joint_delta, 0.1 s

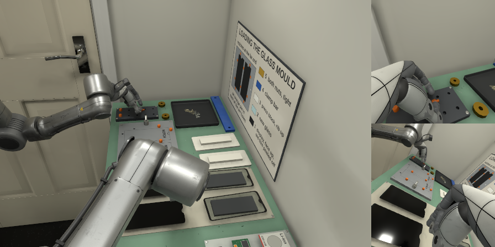R joints 54 44 -52 102 86 -56 -23, 639 -58 92, 2 12 -99, 17 98 12, 0, tips 22 47 87, 19 51 134, 7 47 80, -11 44 72. L joints 4 13 -3 113 -28 -86 100, 563 440 21, 56 1 -83, -4 -100 -4, 8, tips 17 -33 122, 18 -68 124, 7 -47 80, -11 -43 72. Torso joints 721. Base. Camera 581 -498 611, 14 80 -58, 99 -15 2

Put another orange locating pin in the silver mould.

R500500500500500500500501t500501500i500501501m500500500r500500500 L509498498481485489552499t500500500i500499500m500500500r500500500 B500500500
